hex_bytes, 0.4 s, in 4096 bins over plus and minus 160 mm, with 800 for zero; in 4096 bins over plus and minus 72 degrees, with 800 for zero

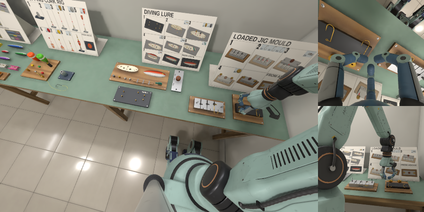R 463 553 205, -1 100 -1, -98 -1 20, 16, tips 0 -16 132, 14 8 133, -14 8 133. Base. Camera 624, 0 93 36, 100 0 0

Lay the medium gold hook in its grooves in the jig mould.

7EB7798F88037FF805E2A800800800800800800800800800800800800
